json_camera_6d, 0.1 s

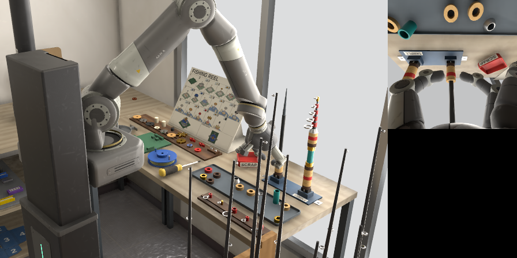R 272 116 1634, 31 69 66, -63 -37 68, 31, tips 0 -29 158, 30 125 157, 0 26 160, -30 122 159. Base. Camera 856, 1 -92 -39
{"arm": {"position": [0.272, 0.116, 1.634], "rotation": [-0.713, 0.624, -0.321, -0.631, -0.370, 0.682], "gripper": 0.031, "thumb": [0.000, -0.029, 0.158], "index": [0.030, 0.125, 0.157], "middle": [0.000, 0.026, 0.160], "ring": [-0.030, 0.122, 0.159]}, "base": [0.000, 0.000, 0.000]}

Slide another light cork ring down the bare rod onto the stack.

{"arm": {"position": [0.245, 0.136, 1.617], "rotation": [-0.714, 0.622, -0.322, -0.632, -0.373, 0.680], "gripper": 0.032, "thumb": [0.000, -0.030, 0.158], "index": [0.030, 0.125, 0.157], "middle": [0.000, 0.026, 0.160], "ring": [-0.030, 0.126, 0.156]}, "base": [0.000, 0.000, 0.000]}
